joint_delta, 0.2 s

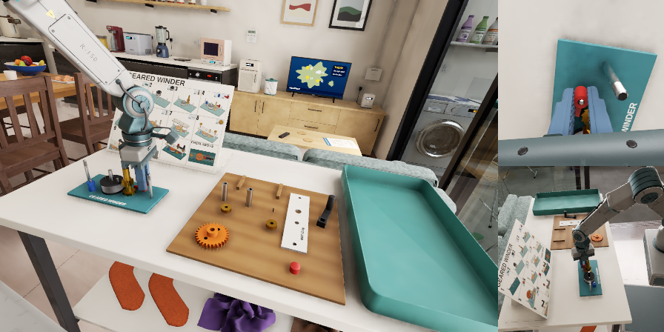R joints -47 43 -39 114 42 39 46, 503 135 35, 0 0 -100, -91 -42 0, 13. Torso joints 525. Camera 100 -329 406, 82 33 -46, 42 -90 10

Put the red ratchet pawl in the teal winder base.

R503504505500504495497493
